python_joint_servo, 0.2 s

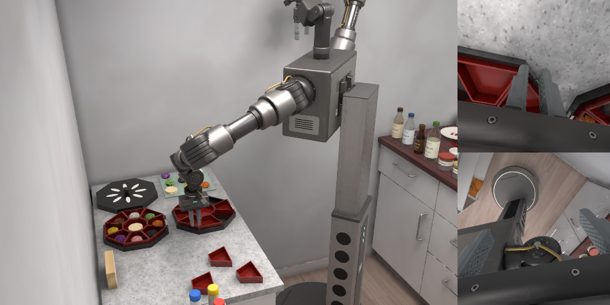R joints 8 145 55 128 -75 77 166, 230 -273 1538, 0 0 -100, 0 -100 0, 110. L joints 61 63 -96 104 -61 -20 83, 386 433 927, 0 0 -100, 69 72 1, 15. Torso joints 939. Base. Camera -502 1705 1936, 45 -79 -42, -88 -48 -3
right.servo_j([0.148, 2.523, 0.957, 2.231, -1.313, 1.347, 2.903])
right.gripper.move(0.110)
left.servo_j([1.069, 1.093, -1.683, 1.817, -1.068, -0.355, 1.455])
left.gripper.move(0.015)
torso.move(0.939)
base.move(0.000, 0.000, 0.000)

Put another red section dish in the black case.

right.servo_j([0.147, 2.519, 0.961, 2.236, -1.308, 1.346, 2.914])
left.servo_j([0.994, 1.234, -1.712, 1.938, -0.971, -0.406, 1.400])
torso.move(0.940)
